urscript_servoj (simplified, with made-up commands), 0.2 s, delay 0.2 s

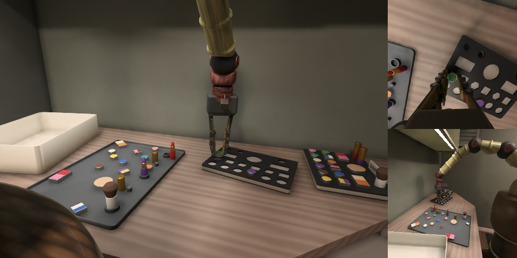R joints 1 54 17 64 0 45 -23, 766 -14 57, 0 0 -100, 38 -93 0, 24. Torso joints 365. Base. Camera 80 -189 350, 89 34 -31, 37 -93 2
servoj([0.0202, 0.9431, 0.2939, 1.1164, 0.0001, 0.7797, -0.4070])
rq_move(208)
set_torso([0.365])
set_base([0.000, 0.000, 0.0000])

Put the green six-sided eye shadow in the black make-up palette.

servoj([0.0176, 0.9566, 0.2971, 1.1090, 0.0002, 0.7706, -0.4041])
rq_move(223)
